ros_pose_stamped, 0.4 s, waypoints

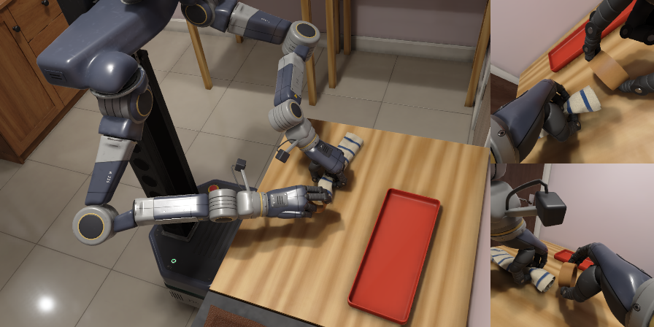R 519 -176 64, 45 53 -72, 82 8 56, 49, tips 15 12 124, 23 76 125, 6 77 125, -10 43 56, -22 42 51. L 523 -74 3, 0 -5 -100, -100 4 0, 4, tips 19 -33 106, 18 -58 109, 6 -45 63, -10 -43 56, -22 -42 51. Base. Camera 781 -857 1027, -37 57 -73, 91 38 -16
right_pose: {position: {x: 0.5187, y: -0.1756, z: 0.0636}, orientation: {x: 0.568, y: 0.734, z: 0.371, w: 0.016}}
right_gripper: {position: 0.0492}
right_thumb: {thumb_x: 0.0146, thumb_y: 0.0120, thumb_z: 0.1244}
right_index: {index_x: 0.0229, index_y: 0.0760, index_z: 0.1253}
right_middle: {middle_x: 0.0064, middle_y: 0.0765, middle_z: 0.1252}
right_ring: {ring_x: -0.0100, ring_y: 0.0430, ring_z: 0.0562}
right_little: {little_x: -0.0220, little_y: 0.0415, little_z: 0.0507}
left_pose: {position: {x: 0.5225, y: -0.0745, z: 0.0025}, orientation: {x: 0.694, y: -0.719, z: 0.017, w: 0.017}}
left_gripper: {position: 0.0039}
left_thumb: {thumb_x: 0.0185, thumb_y: -0.0327, thumb_z: 0.1056}
left_index: {index_x: 0.0185, index_y: -0.0583, index_z: 0.1085}
left_middle: {middle_x: 0.0062, middle_y: -0.0449, middle_z: 0.0627}
left_ring: {ring_x: -0.0100, ring_y: -0.0433, ring_z: 0.0557}
left_little: {little_x: -0.0218, little_y: -0.0416, little_z: 0.0510}
base: {forward: 0.0000, left: 0.0000, turn_left: 0.000}

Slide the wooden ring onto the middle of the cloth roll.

right_pose: {position: {x: 0.5187, y: -0.1756, z: 0.0637}, orientation: {x: 0.568, y: 0.734, z: 0.371, w: 0.016}}
right_gripper: {position: 0.0342}
right_thumb: {thumb_x: 0.0162, thumb_y: 0.0309, thumb_z: 0.1223}
right_index: {index_x: 0.0219, index_y: 0.0662, index_z: 0.1236}
right_middle: {middle_x: 0.0060, middle_y: 0.0677, middle_z: 0.1232}
right_ring: {ring_x: -0.0101, ring_y: 0.0432, ring_z: 0.0561}
right_little: {little_x: -0.0217, little_y: 0.0415, little_z: 0.0506}
left_pose: {position: {x: 0.5228, y: -0.0742, z: 0.0174}, orientation: {x: 0.693, y: -0.718, z: 0.048, w: 0.049}}
left_gripper: {position: 0.0000}
left_thumb: {thumb_x: 0.0184, thumb_y: -0.0362, thumb_z: 0.1038}
left_index: {index_x: 0.0195, index_y: -0.0503, index_z: 0.1055}
left_middle: {middle_x: 0.0062, middle_y: -0.0445, middle_z: 0.0632}
left_ring: {ring_x: -0.0101, ring_y: -0.0436, ring_z: 0.0555}
left_little: {little_x: -0.0211, little_y: -0.0407, little_z: 0.0519}
base: {forward: 0.0002, left: -0.0001, turn_left: 0.000}
